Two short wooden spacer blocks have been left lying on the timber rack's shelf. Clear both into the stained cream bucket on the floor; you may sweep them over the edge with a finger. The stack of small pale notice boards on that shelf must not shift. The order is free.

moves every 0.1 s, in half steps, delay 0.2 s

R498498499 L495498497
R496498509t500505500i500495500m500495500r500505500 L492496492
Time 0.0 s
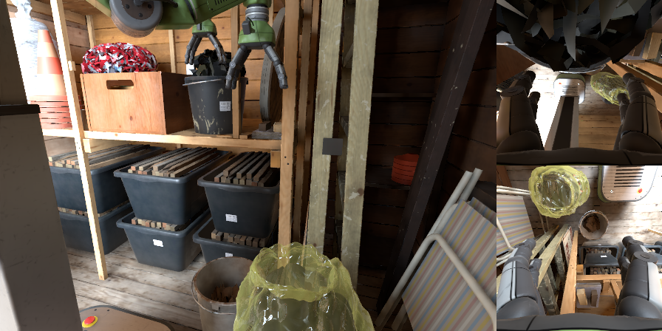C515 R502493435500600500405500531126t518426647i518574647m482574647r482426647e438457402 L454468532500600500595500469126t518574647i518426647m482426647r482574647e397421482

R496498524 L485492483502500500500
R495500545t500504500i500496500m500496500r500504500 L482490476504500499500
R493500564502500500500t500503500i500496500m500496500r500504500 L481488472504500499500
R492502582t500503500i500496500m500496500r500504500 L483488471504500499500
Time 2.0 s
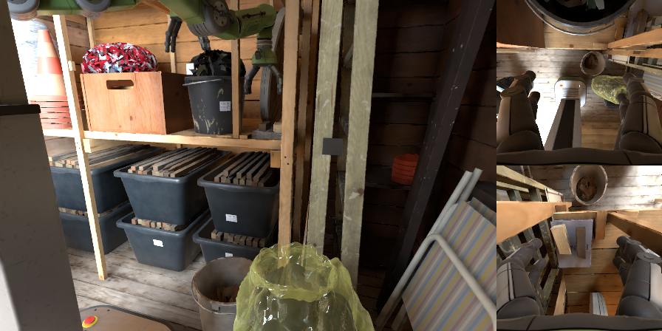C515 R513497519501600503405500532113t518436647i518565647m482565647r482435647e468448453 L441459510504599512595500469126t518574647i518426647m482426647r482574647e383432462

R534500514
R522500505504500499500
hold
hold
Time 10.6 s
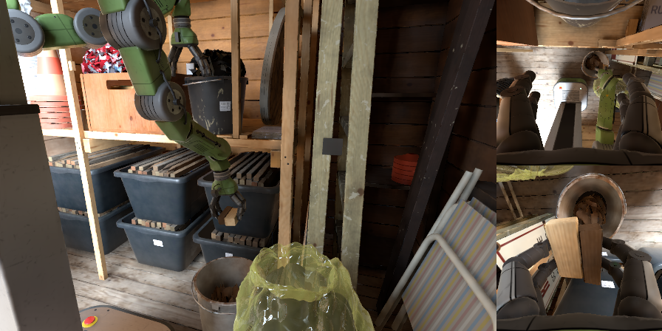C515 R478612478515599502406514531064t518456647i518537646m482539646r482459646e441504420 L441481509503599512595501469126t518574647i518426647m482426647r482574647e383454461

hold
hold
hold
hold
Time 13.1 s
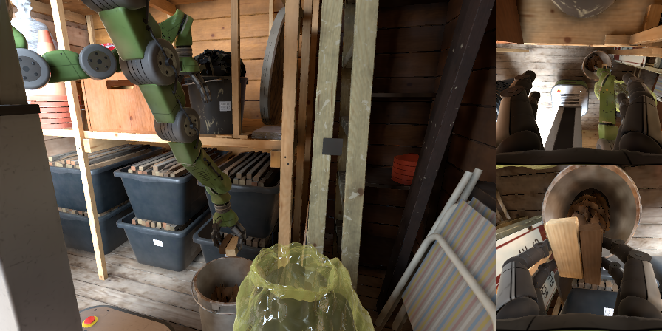C515 R478643479515599502406513531064t518456647i518537646m482539646r482459646e447520433 L441506509503599512595501469126t518574647i518426647m482426647r482574647e382477461

R500540500e500544498 L498542499e500542502
R498540499e497546497 L498542499e500544502
R498538499e497548495 L496540499e500544502
R500540500e500542502 L496540499e500544502
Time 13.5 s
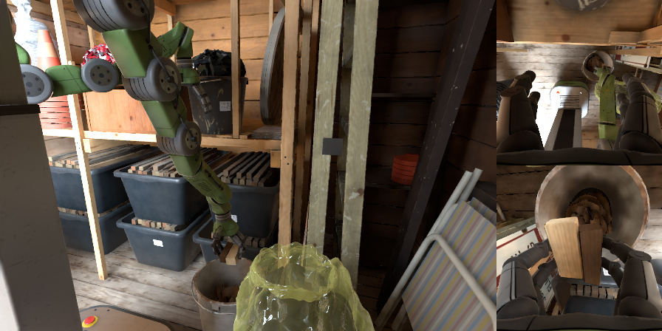C515 R478654479515599502406513531064t518456647i518537646m482539646r482459646e447532433 L441516509503599512595501469126t518574647i518426647m482426647r482574647e382489461

R500542498e501542504 L498544499e500546502
R500542500e504538507 L498544499e500546502
R498542499e502538508 L498544499e500546502
R498538499e497546497 L498540499e500542502
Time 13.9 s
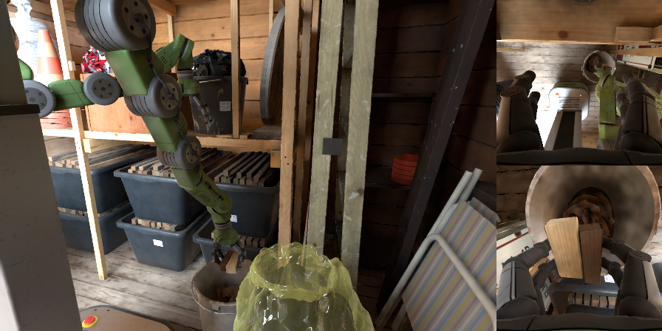C515 R479663479515599502406513531064t518456647i518537646m482539646r482459646e447541433 L441526509503599512595501469126t518574647i518426647m482426647r482574647e382498461

R498538499e496548493 L498538499e500542502
R500540498e500544500 L497540497e500544502
R500542502e504538507 L498544499e500546500
R500542500e500544502 L498544499e500546502
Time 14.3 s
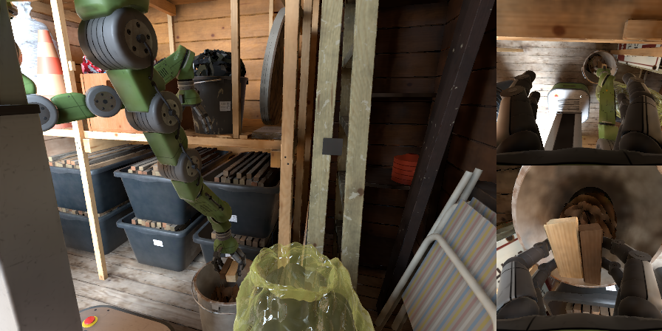C515 R478672478515599502406513531064t518456647i518537646m482539646r482459646e447551433 L441535509503599512595501469126t518574647i518426647m482426647r482574647e382507461

R498542499e497548497 L498542499e500544502
R498544499e500544502 L498544499e500546502
R500540502e498546500 L498544499e500546502
R500536500e492554483 L498540499e500542502
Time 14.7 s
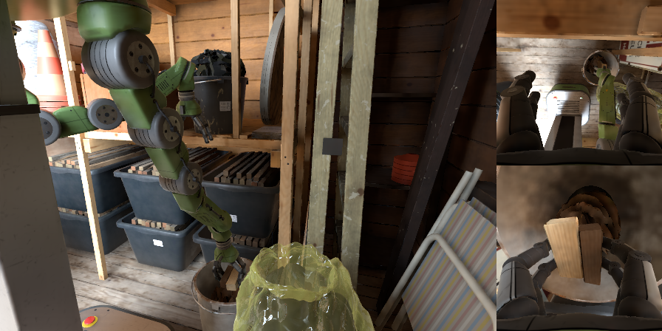C515 R478681478515599502406513531064t518456647i518537646m482539646r482459646e447558433 L441543509503599512595501469126t518574647i518426647m482426647r482574647e382515461

R497530497e485560471 L498530499e500534502
R500518498e492540483 L498520499
R500510500e500516498 L498510499
Re501500506
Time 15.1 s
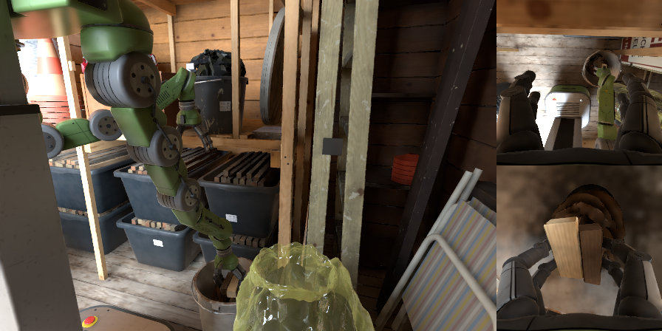C515 R478688479515599502406513531064t518457647i518537646m482539646r482459646e445569430 L441551509503599512595501469126t518574647i518426647m482426647r482574647e382523461

hold
hold
hold
R500494498t500513498i500481496m500481497r500521496
R500488498t500503500i500495500m500495500r500505500
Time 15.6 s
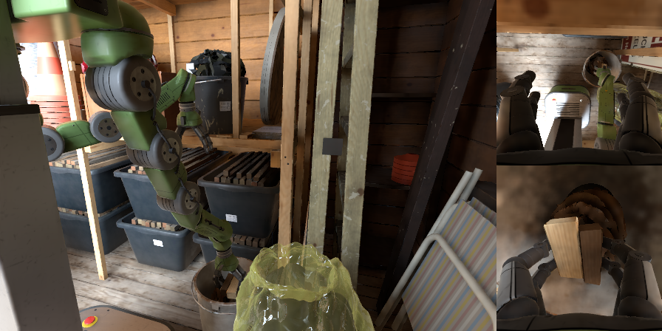C515 R478689479515599502406513531064t518456647i518537646m482539646r482459646e445572429 L441552509503599512595501469126t518574647i518426647m482426647r482574647e383525461

R500474500t500499500i500501500m500501500r500499500
R502460501t500499500i500501500m500501500r500499500
R505440503t500498500i500501500m500501500r500498500
R505424503t500498500i500502500m500502500r500498500
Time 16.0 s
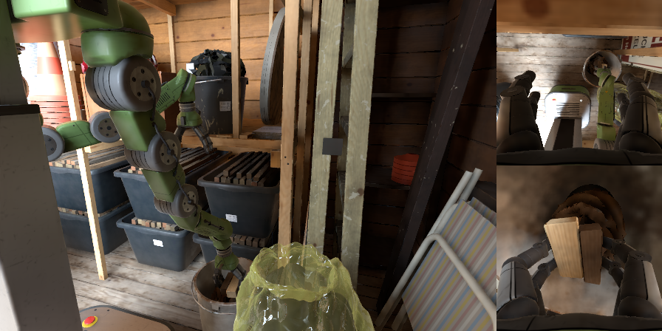C515 R479687479515599502406513531067t518455647i518538647m482541647r482458647e444573426 L441552509503599512595501469126t518574647i518426647m482426647r482574647e383525461

R504410501t500493500i500509500m500508500r500493500
R507404502500500502500t500489500i500516500m500513500r500488500
R507406502t500485500i500519500m500516500r500485500
R507414502t500487500i500519500m500517500r500483500
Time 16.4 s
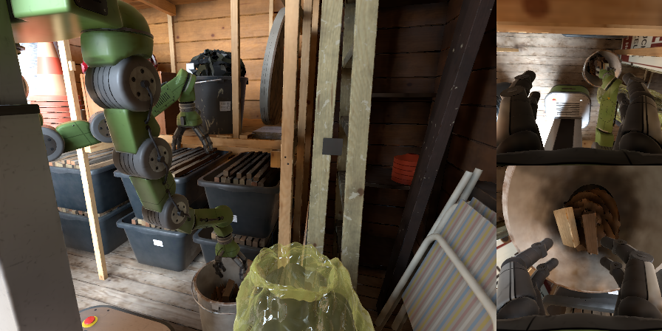C515 R480669479515599503406513531079t518450647i518544647m482546647r482453647e438577414 L441552509503599512595501469126t518574647i518426647m482426647r482574647e383525462

R505430503t500483500i500518500m500518500r500482500
R505446503t500489500i500514500m500514500r500486500
R502470501t500493499
R500488500t500499500
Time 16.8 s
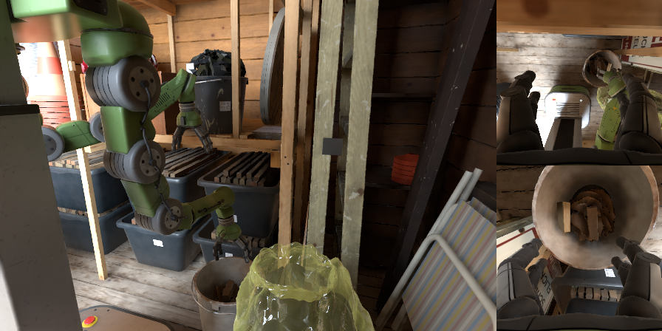C515 R481653480514599503406512531124t518429647i518569647m482569647r482431647e437577411 L441552509503599512595501469126t518574647i518426647m482426647r482574647e383525462

R500498500500500500500
hold
hold
hold
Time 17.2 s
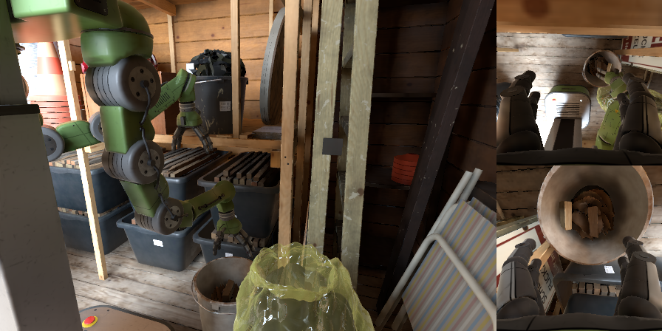C515 R482650480514599503406512531126t518426647i518574647m482574647r482426647e437577411 L441552509503599512595501469126t518574647i518426647m482426647r482574647e383525462

R498498499
hold
hold
hold
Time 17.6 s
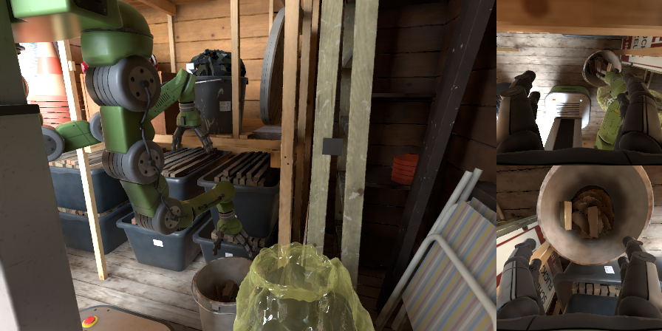C515 R482650480514599503406512531126t518426647i518574647m482574647r482426647e437577411 L441552509503599512595501469126t518574647i518426647m482426647r482574647e383525461

hold
hold
hold
hold
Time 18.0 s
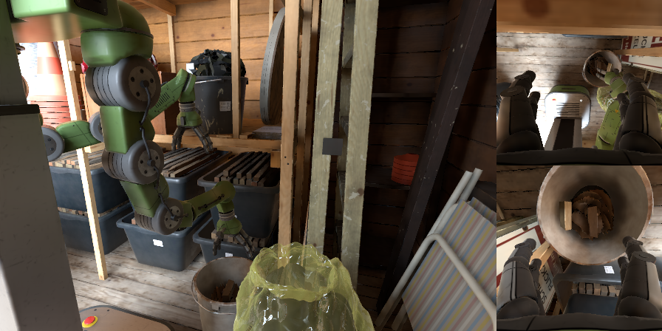C515 R481650480514599503406512531126t518426647i518574647m482574647r482426647e437577411 L441552509503599512595501469126t518574647i518426647m482426647r482574647e383525461

done
